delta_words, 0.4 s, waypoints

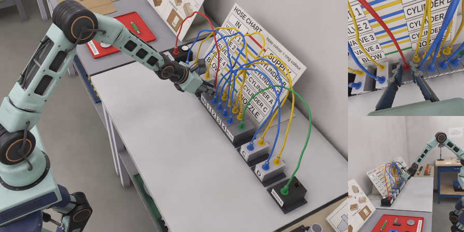R 143 1041 1022, 63 70 33, 46 0 -89, 24. Base. Camera 1121, 0 76 65, 100 0 0

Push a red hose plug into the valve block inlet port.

R left 21 up 8 near 11 tipleft 1 open 1 B500500500
